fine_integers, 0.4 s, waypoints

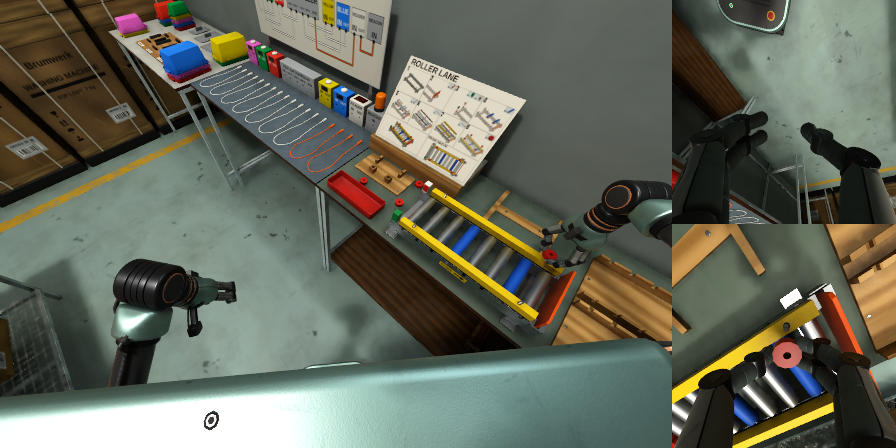R 384 -620 123, 0 0 -100, -99 -17 0, 20, tips 0 -17 145, 12 19 146, -12 19 146. L 331 269 130, 21 0 -98, -15 99 -3, 36, tips 0 27 145, 12 -26 146, -12 -26 147. Base. Camera 122 -8 731, 56 -4 -83, -8 -100 0
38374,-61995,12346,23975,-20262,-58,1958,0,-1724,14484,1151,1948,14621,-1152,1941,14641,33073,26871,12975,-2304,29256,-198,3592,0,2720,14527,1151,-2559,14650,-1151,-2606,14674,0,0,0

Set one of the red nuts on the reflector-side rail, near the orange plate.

38224,-62214,11826,24002,-20212,-70,491,0,1426,12841,1152,-906,13324,-1152,-914,13344,33057,26883,12974,-2305,29258,-206,3608,0,2728,14524,1152,-2616,14643,-1152,-2606,14663,-2,6,1
